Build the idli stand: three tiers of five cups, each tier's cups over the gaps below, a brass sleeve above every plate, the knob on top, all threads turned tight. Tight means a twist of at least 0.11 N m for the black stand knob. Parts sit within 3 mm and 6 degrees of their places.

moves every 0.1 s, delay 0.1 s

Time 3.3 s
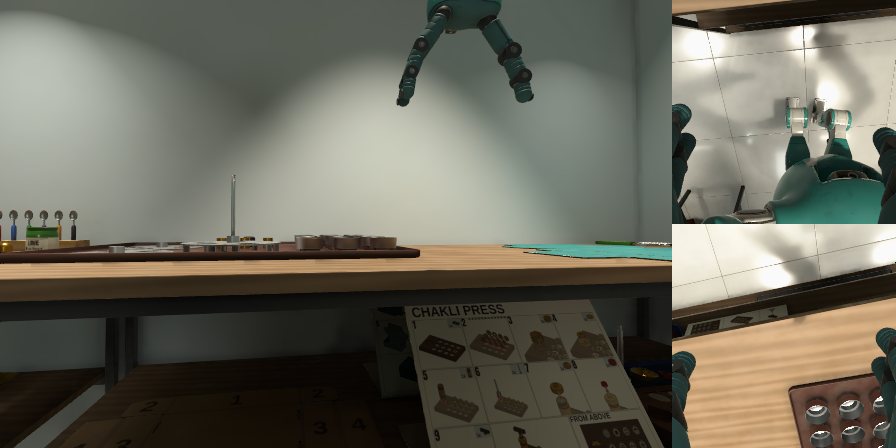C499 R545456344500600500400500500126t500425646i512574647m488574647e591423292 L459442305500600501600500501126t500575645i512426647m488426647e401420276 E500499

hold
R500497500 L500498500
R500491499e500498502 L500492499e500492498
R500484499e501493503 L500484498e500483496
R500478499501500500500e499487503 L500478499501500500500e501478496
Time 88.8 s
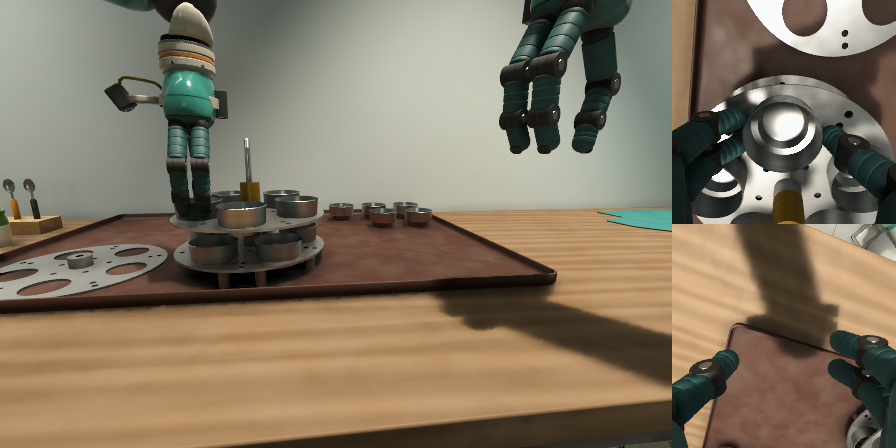C513 R555495320500600500412500452065t500458645i512541646m488540646e601444262 L459513346498600499468500595054t500536645i512465646m488464646e399442306 E527513

Li500495500m500496500
hold
hold
L500494500
L500484500
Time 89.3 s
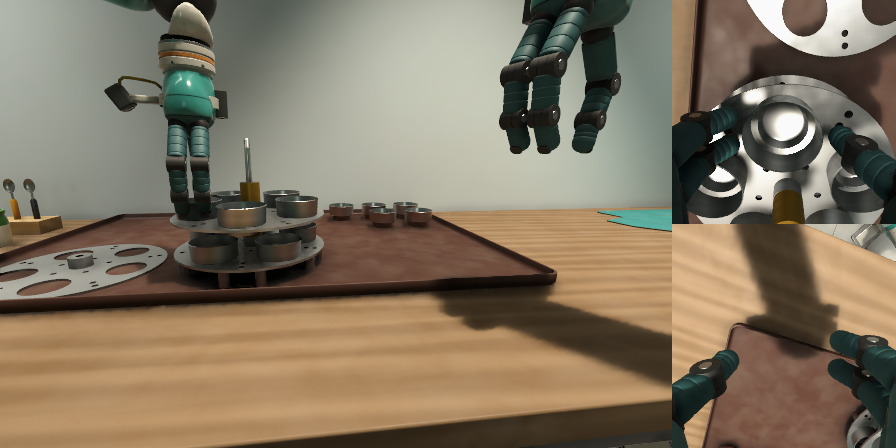C513 R555495320500600500412500452065t500458645i512541646m488540646e601444262 L459513346498600499468500595065t500542645i512460646m488460646e399442306 E527513

L492480500
L475485499
L462496498500500499500
L456511498
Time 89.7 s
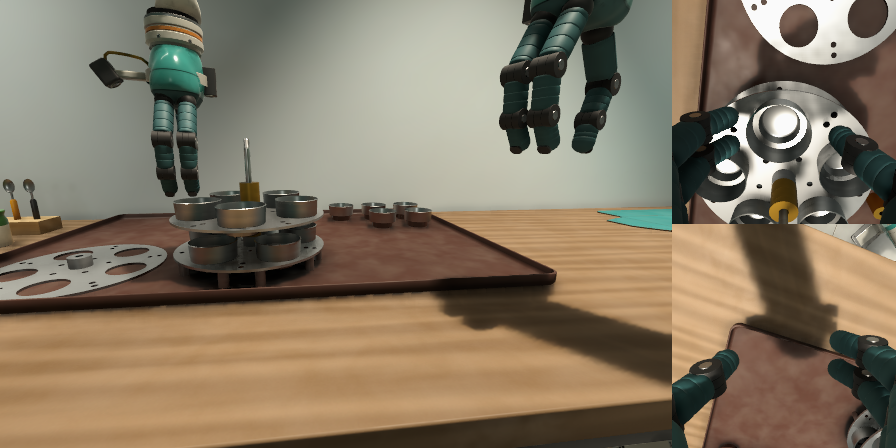C513 R555495320500600500412500452065t500458645i512541646m488540646e601444262 L454506345498600499468500595065t500542645i512459646m488459646e395443303 E527513

L454521498
L454525498500500500500e478517473
Re499497500 L456527498501500499500e481515473
L457528499e484513475
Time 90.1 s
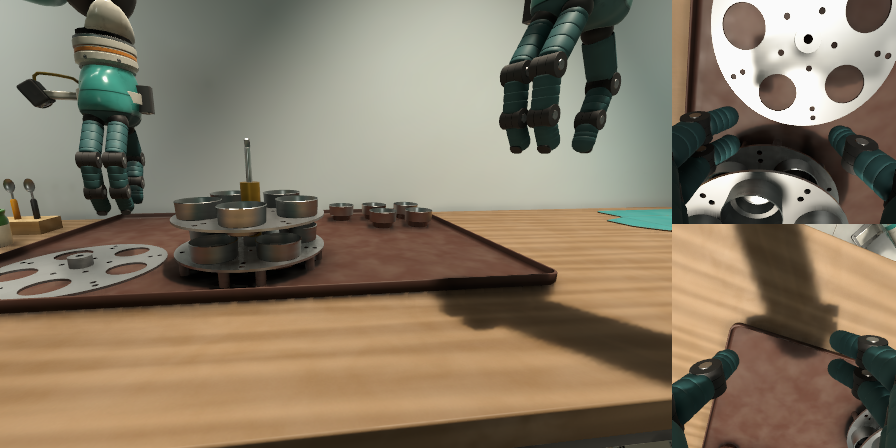C513 R555495320500600500412500452065t500458645i512541646m488540646e601444262 L435513344499600499468501595065t500542645i512459646m488459646e384449290 E527513

L465525499e489509482
L480519499
L492511500
hold
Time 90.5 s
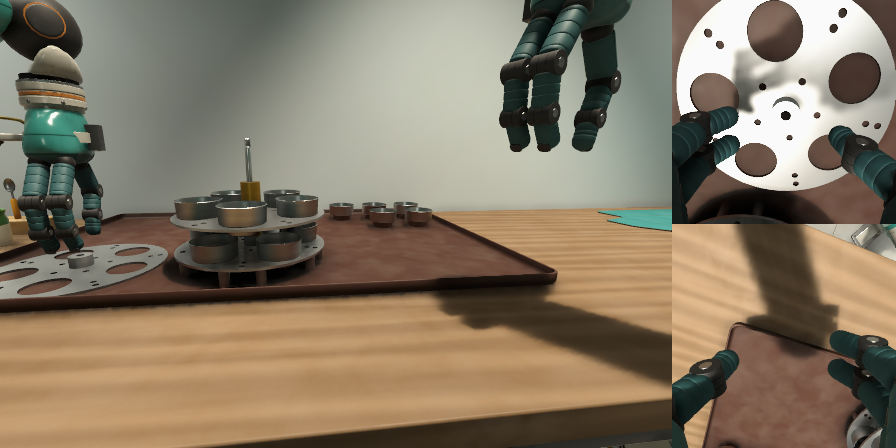C513 R555494320500600500412500452065t500458645i512541646m488540646e601443262 L420524344500600500468500595065t500542645i512459646m488459646e379454282 E527513

hold
hold
hold
L500506501t500496500i500504500m500504500
L500511501t500488500i500512500m500512500
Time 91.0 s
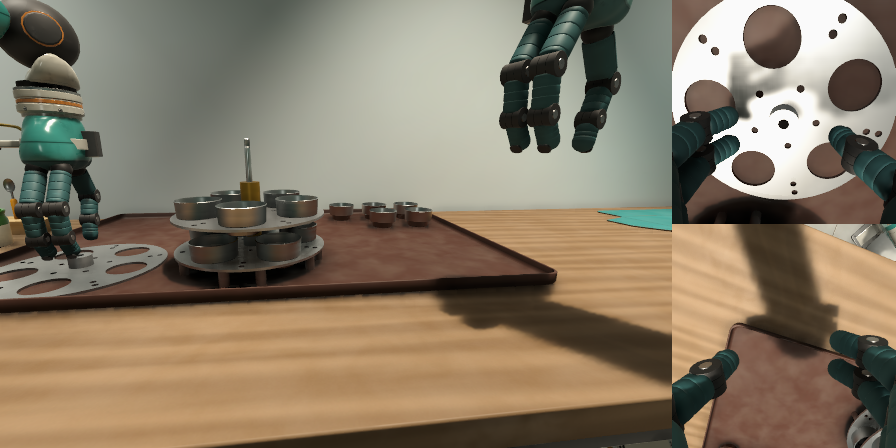C513 R555495320500600500412500452065t500458645i512541646m488540646e601443262 L419525344500600500468500595065t500542645i512459646m488459646e379454282 E527513

L500512500t500497500i500502500m500502500
L500509500t500498500i500502500m500502500
L500505500t500495500i500505500m500505500
Lt500495500i500505500m500505500
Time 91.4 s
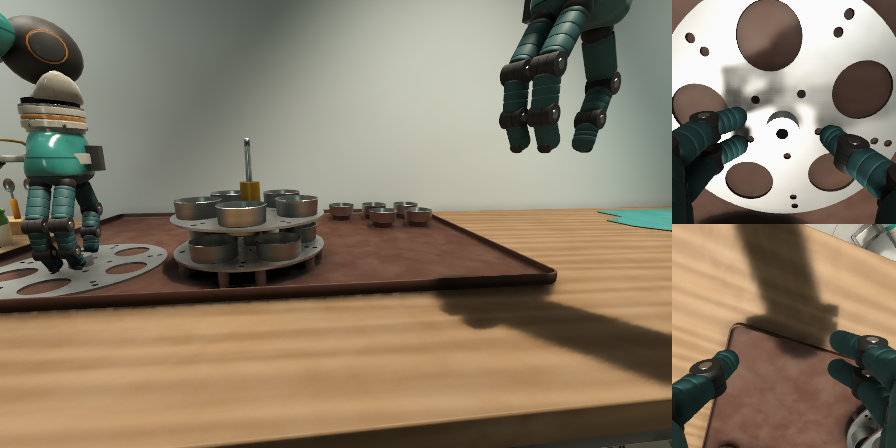C513 R555495320500600500412500452065t500458645i512541646m488540646e601443262 L419529344500600500468500595054t500536645i512465646m488465647e380453283 E527513

Lt500495500i500505500m500505500
hold
Lt500497500i500503500m500503500
L500501500t500489500i500511500m500511500
L499501500t500488500i500512500m500512500
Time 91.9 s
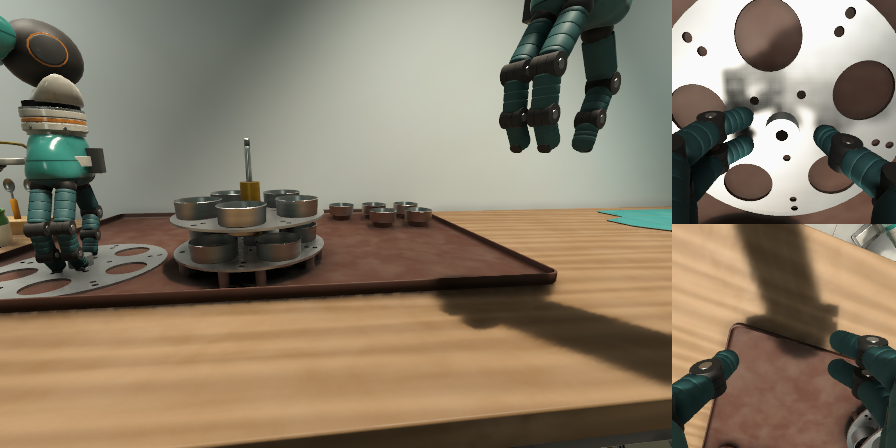C513 R555495320500600500412500452065t500458645i512541646m488540646e601443262 L419530344500600500468500595043t500530645i512470647m488470647e380453284 E527513

Lt500488500i500512500m500512500
Lt500495500i500505500m500505500
Lt500491497i500507498m500507498
Lt500484493i500511495m500512495
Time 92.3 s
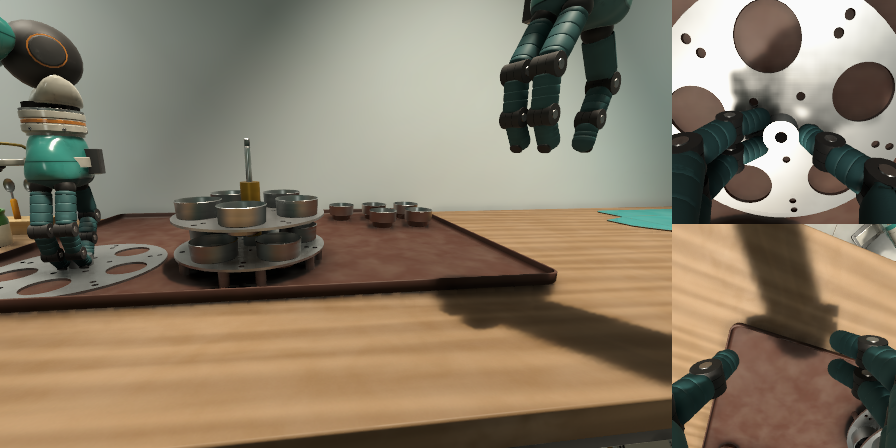C513 R555495320500600500412500452065t500458645i512541646m488540646e601443262 L419530344500600500468500595019t500518646i512482647m488482647e380453283 E527513

Lt500479490i500515494m500517493
hold
Lt500484493i500512496m500514495
hold
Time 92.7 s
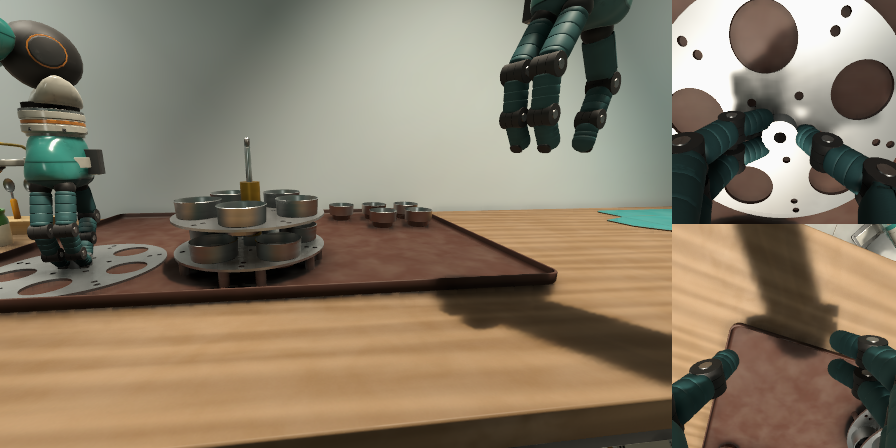C513 R555495320500600500412500452065t500458645i512541646m488540646e601443262 L419530344500600500468500595015t500516645i512484646m488483646e380453283 E527513

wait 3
L500498500
L500489499
L501476499
L505463498500499500500
L510453497500498500500t500483492i500513495m500515494e498503497
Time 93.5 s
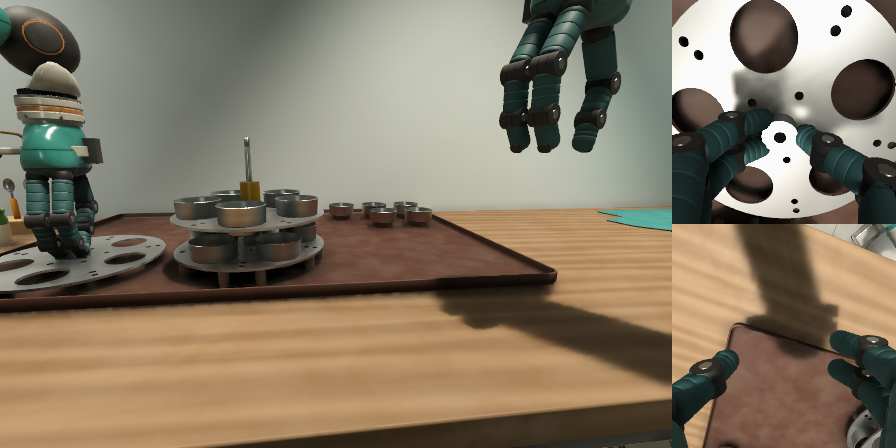C513 R555495320500600500412500452065t500458645i512541646m488540646e601443262 L419525344500600500468500595015t500516645i512484646m488483646e379453282 E527513

L516451494500496500500t500480491i500515494m500517493e501503503
L521453493500494500500t500478489i500517493m500519492
L527457493499492500500t500477489m500520492
L533461493499491500500
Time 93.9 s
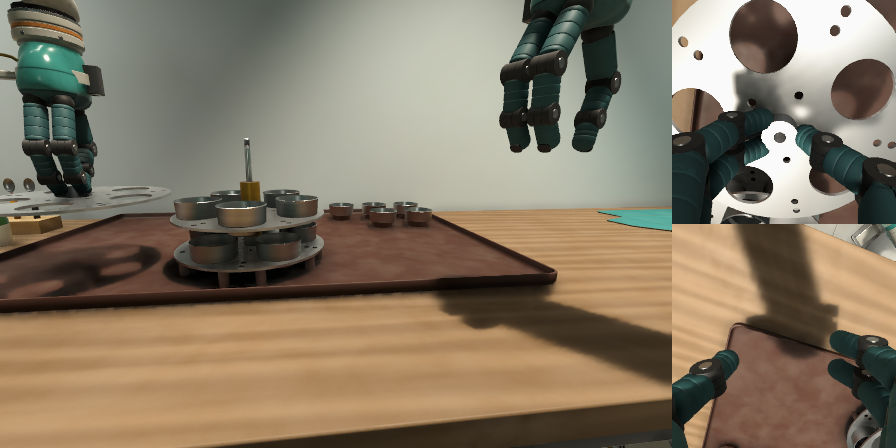C513 R555494320500600500412500452065t500458645i512541646m488540646e601443262 L426504341500600501462500593015t500516645i512484646m488483646e379453283 E527513

L538466494500489500500
L541470497500488501500
L544474502500487500500
L546479507500486500500
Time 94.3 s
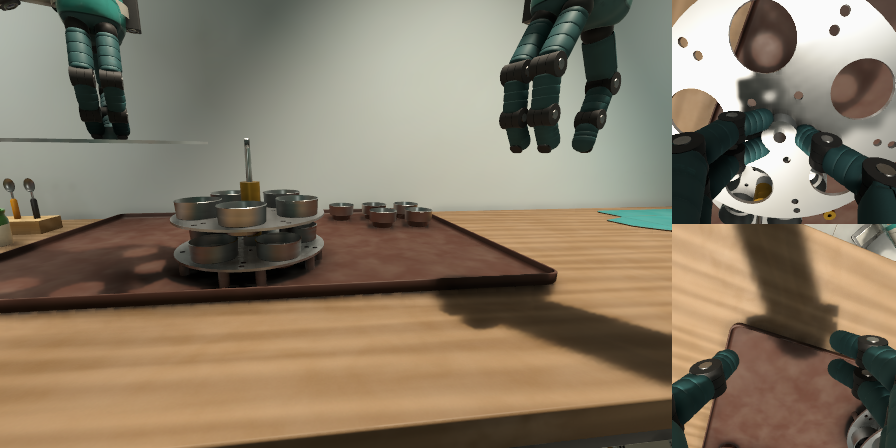C513 R555495320500600500412500452065t500458645i512541646m488540646e601443262 L444487339499600500446499584015t500515645i512484646m488483646e389445296 E527513

L546484513499486500500
L546489518500486500500
L545497523500486500500e538482525
L540504525500487499500e537485522
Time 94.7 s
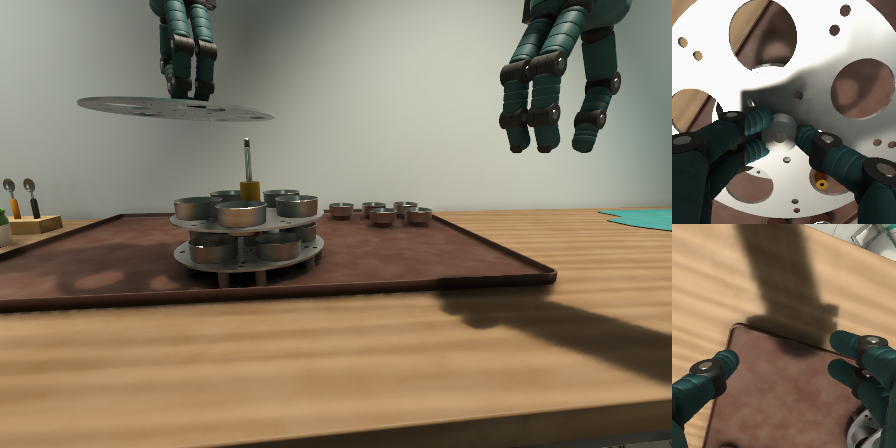C513 R555495320500600500412500452065t500458645i512541646m488540646e601443262 L462481345499600500431500572015t500515645i512484646m488483646e401438306 E527513

L525508518501491499500
L510510509501496500500
L501507503
L500502500
